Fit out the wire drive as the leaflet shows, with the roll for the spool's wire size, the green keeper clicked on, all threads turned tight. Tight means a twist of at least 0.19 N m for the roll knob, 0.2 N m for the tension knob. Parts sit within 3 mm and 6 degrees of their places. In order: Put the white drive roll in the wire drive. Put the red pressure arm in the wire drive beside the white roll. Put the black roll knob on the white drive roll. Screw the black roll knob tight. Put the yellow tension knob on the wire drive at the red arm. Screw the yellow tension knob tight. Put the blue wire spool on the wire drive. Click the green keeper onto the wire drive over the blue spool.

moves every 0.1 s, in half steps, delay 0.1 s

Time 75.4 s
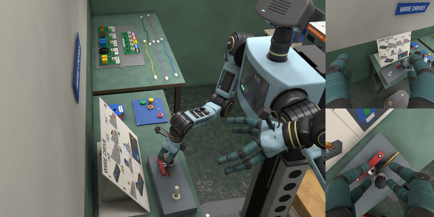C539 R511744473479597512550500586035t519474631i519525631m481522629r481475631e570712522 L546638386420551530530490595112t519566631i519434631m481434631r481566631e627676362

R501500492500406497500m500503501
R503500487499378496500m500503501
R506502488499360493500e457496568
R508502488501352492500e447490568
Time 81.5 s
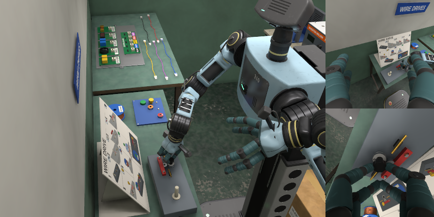C539 R512744474484597519423500436017t518483629i519517630m481505626r481496626e542701536 L546638387420551530530490595112t519566631i519434631m481434631r481566631e627676363

R518498503500634500500e479482484
R516498500500616500500e480482491
R513498500500580500500e486488496
R507498499
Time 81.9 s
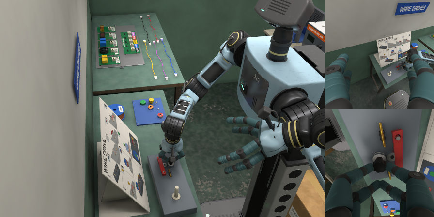C539 R515744475501597524400499505017t518483629i519517630m481505626r481496626e541700533 L546638387420551530530490595112t519566631i519434631m481434631r481566631e627676363

Rt501538474i500448447
R503498500499508498500
hold
hold
